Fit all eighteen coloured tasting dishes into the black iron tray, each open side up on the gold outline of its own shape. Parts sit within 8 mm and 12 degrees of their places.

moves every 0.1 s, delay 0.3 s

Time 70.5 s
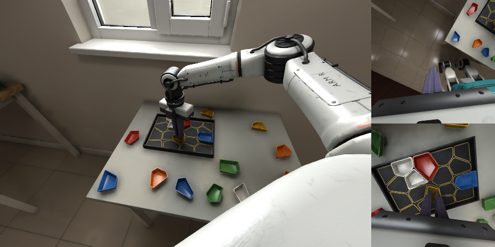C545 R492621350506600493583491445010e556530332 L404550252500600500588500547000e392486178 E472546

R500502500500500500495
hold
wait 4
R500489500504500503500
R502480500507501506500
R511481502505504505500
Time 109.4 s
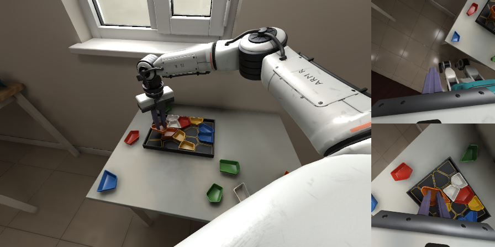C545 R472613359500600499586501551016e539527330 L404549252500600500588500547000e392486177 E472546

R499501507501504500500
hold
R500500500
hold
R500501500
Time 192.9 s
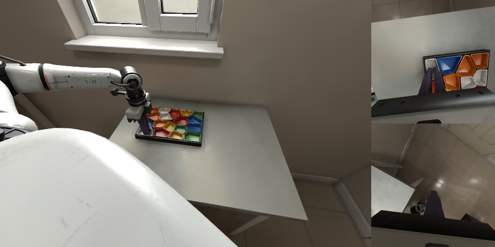C545 R621564247500600500525500403000e615509173 L455622355500600500512500599008e393535318 E540546

hold
hold
hold
L500500500
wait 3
L500492500
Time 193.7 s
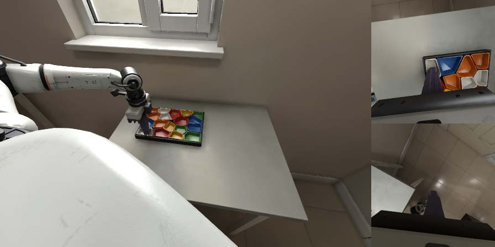C545 R621564247500600500525500403000e615509173 L455623355500600500512500599000e393535318 E540546

L500484500
L500481500
L500483500
L500490500
hold
L500500500
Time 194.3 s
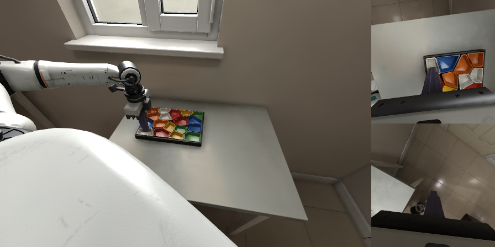C545 R621564247500600500525500403000e615509173 L455617355500600500512500599000e392534317 E540546

L500500500
R500500500500500500540 L501498500500500500540
R500500500500500500540 L506490499500500500540
R500500500500500500540 L513480499500500500540
R500500500500500500540 L520468499500500501540
R500500500500500500540 L527458498500500500540
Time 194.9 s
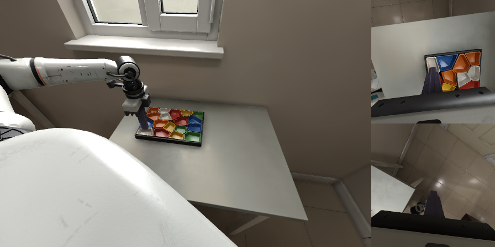C545 R621564247500600500525500403000e615509173 L455613355500600500512500599000e392534316 E540546

R500500500500500500540 L532453497500500500540
R500500500500500500540 L533451497500500500527e530504526
L534453498e534498526
L535455498
L535459497
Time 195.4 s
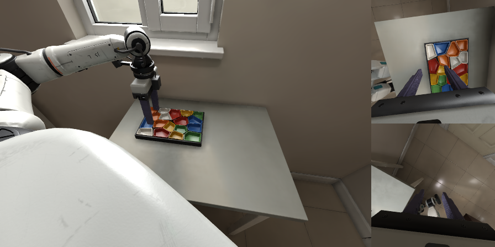C545 R621564247500600500525500403069e615509173 L469592354500600500512500599080e399537324 E540546

Re500500500 L534463496e537484519
L529471497e530476512
L523479498e521479507
L515489499e512486503
L508495500500500500500e506491501
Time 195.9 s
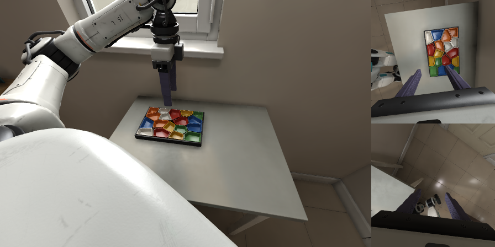C545 R621564247500600500525500403080e615509173 L488569353500600500512500599080e419533336 E540546

L504498500e502494500
Le501496500
hold
hold
hold
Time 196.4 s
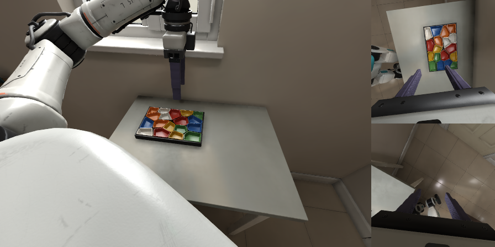C545 R621564247500600500525500403080e615509173 L494564352499600500511500599080e426525338 E540546

hold
hold
L500500500
hold
hold
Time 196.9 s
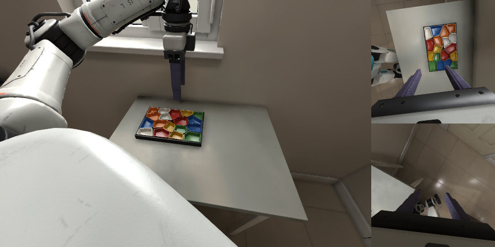C545 R621564247500600500525500403080e615509173 L494564352500600500512500599080e426525338 E540546

hold
hold
hold
hold
hold
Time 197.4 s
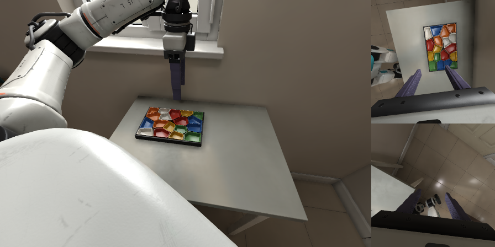C545 R621564247500600500525500403080e615509173 L494564352500600500512500599080e426525338 E540546

done
